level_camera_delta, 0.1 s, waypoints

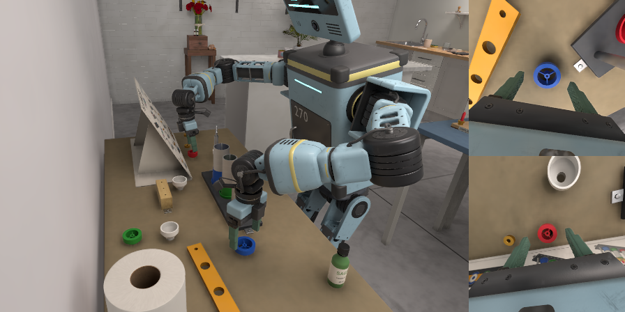R -155 568 1230, 14 99 5, 35 0 -94, 72. L 53 571 670, 0 100 0, 63 0 77, 88. Base. Camera 1513, 2 45 89, 100 -4 0

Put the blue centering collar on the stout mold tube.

R500499500500500500500 L500531500 B499500500
